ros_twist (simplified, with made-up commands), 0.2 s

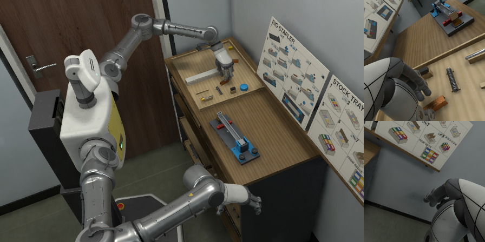R 532 -420 254, 0 0 -100, 100 -1 0, 104, tips 9 -10 133, 25 112 135, 7 113 135, -11 113 131. L 621 472 51, 0 0 -100, -50 87 0, 23, tips 16 -32 133, 25 -71 135, 7 -71 135, -11 -44 71. Base. Camera 442 -1109 1428, -4 69 -72, 99 -9 -13

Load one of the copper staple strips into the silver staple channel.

right_twist: {linear: {x: 0.000, y: -0.002, z: -0.001}, angular: {x: 0.00, y: 0.00, z: 0.00}}
right_gripper: {position: 0.104}
right_thumb: {thumb_x: 0.000, thumb_y: 0.000, thumb_z: 0.000}
right_index: {index_x: 0.000, index_y: 0.000, index_z: 0.000}
right_middle: {middle_x: 0.000, middle_y: 0.000, middle_z: 0.000}
right_ring: {ring_x: 0.000, ring_y: 0.000, ring_z: 0.000}
left_twist: {linear: {x: -0.005, y: -0.023, z: -0.060}, angular: {x: 0.00, y: 0.00, z: 0.00}}
left_gripper: {position: 0.010}
left_thumb: {thumb_x: 0.009, thumb_y: -0.077, thumb_z: -0.020}
left_index: {index_x: -0.008, index_y: 0.037, index_z: -0.008}
left_middle: {middle_x: -0.005, middle_y: 0.035, middle_z: -0.015}
left_ring: {ring_x: 0.000, ring_y: 0.000, ring_z: -0.010}
cmd_vel: {linear: {x: 0.000, y: 0.000}, angular: {z: 0.00}}
